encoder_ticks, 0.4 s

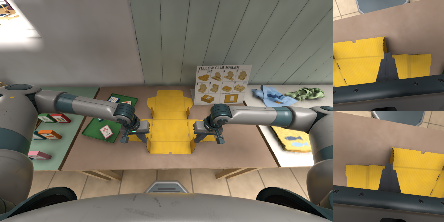R joints 62 50 -91 133 62 -77 85, 400 -174 910, 0 16 -99, 1 99 16, 0. L joints 74 41 -106 132 63 -70 95, 401 126 910, 0 -16 -99, 0 99 -16, 0. Torso joints 830. Base. Head 0 53. Camera 127 0 1547, 60 0 -80, 0 -100 0
2755,2614,1013,3563,2758,1170,3012,0,2895,2514,843,3546,2761,1252,3130,0,830,0,0,2048,2049,2649

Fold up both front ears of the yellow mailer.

2697,2570,1009,3516,2705,1272,3014,0,2822,2476,856,3497,2694,1341,3133,0,829,0,0,2048,2050,2648
